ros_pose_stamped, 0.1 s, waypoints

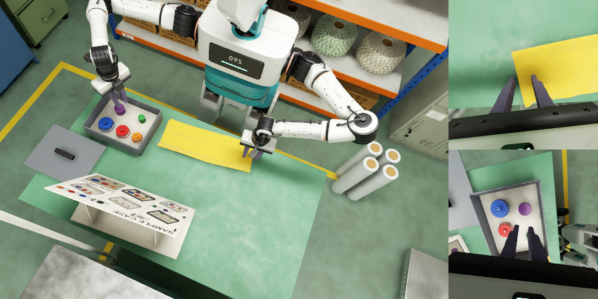R 370 -373 136, 0 0 -100, -94 33 0, 22. L 314 175 13, 0 -5 -100, 12 -99 5, 40. Base. Camera 858 182 1171, -41 -9 -91, -39 92 8
right_pose: {position: {x: 0.3701, y: -0.3728, z: 0.1364}, orientation: {x: -0.577, y: 0.817, z: 0.000, w: 0.002}}
right_gripper: {position: 0.0219}
left_pose: {position: {x: 0.3141, y: 0.1753, z: 0.0134}, orientation: {x: 0.998, y: 0.059, z: 0.000, w: 0.024}}
left_gripper: {position: 0.0399}
base: {forward: 0.0000, left: 0.0000, turn_left: 0.000}

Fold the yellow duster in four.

right_pose: {position: {x: 0.3709, y: -0.3727, z: 0.1361}, orientation: {x: -0.577, y: 0.817, z: 0.000, w: 0.001}}
left_pose: {position: {x: 0.3144, y: 0.1744, z: 0.0097}, orientation: {x: 0.998, y: 0.058, z: -0.004, w: 0.028}}
left_gripper: {position: 0.0000}
